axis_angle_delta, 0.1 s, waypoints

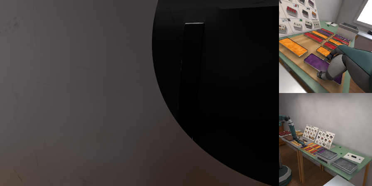R 441 445 28, -12 41 -90, 96 28 0, 25, tips 15 18 124, 15 74 125, 6 43 67. Base. Camera -158 -88 548, 79 56 -26, 58 -81 2

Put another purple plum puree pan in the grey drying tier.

position: 0.0 0.0 0.7; rotation: 0.41 0.48 -0.78 0.2; gripper: 1.1; thumb: 0.1 1.8 -0.4; index: 0.2 -1.8 -0.4; middle: 0.0 0.0 -0.2
base: 0.0 0.0 0.1
